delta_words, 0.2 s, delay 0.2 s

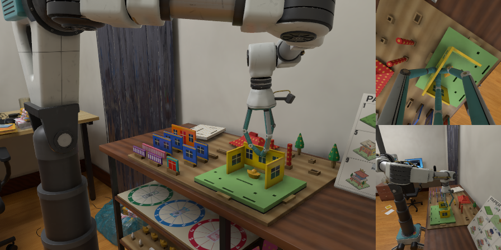R 218 334 883, 5 100 3, -75 5 -66, 2, tips 0 -12 199, 4 3 200, -5 3 199. Base. Camera 432, -1 26 97, 100 4 0

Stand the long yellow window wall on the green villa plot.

R right 1 down 4 close 2t500508498i489493496m510494496 B500500500
